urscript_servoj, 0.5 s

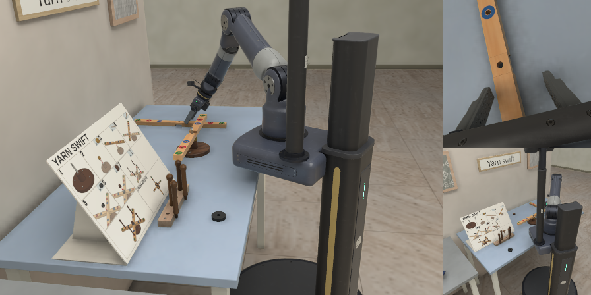R joints 28 68 67 50 37 90, 648 -190 29, 47 28 -84, 41 -91 -7, 75. Torso joints 578. Base. Camera -588 1196 670, 56 -73 -39, -80 -59 -4
servoj([0.4825, 1.1948, 1.1611, 0.8795, 0.6509, 1.5684])
rq_move(82)
set_torso([0.578])
set_base([0.000, 0.000, 0.0000])

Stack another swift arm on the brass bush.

servoj([0.4732, 1.2115, 1.1625, 0.8993, 0.5985, 1.5275])
rq_move(208)
